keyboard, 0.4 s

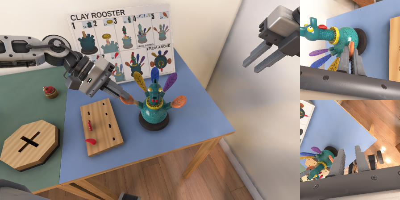R 268 234 314, -21 95 22, 90 28 -35, 23. L -81 342 300, 74 65 -16, -66 75 -6, 6. Base. Head 13 50. Camera 467, 0 77 64, 100 0 0

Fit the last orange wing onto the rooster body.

L> d10 f8 x6
